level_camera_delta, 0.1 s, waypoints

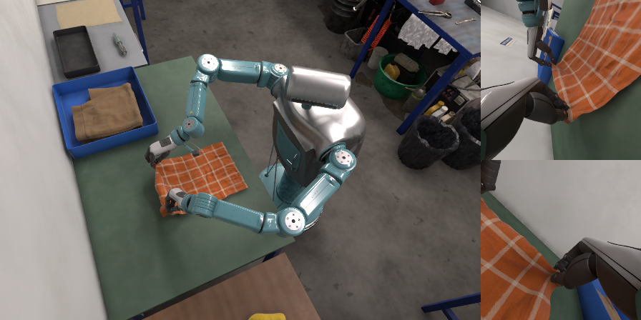R -260 1074 649, -42 89 -16, -81 -45 -38, 0, tips 15 36 125, 21 49 125, 5 47 125. L -167 1074 452, -43 88 -20, 56 8 -83, 0, tips 15 -44 124, 23 -52 126, 6 -45 123. Base. Camera 1977, 7 84 53, 100 -8 0

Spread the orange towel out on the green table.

R473521487500500500500t504534483i497478488m500489494 L472520486501500499501t505468483i496524487m499507496
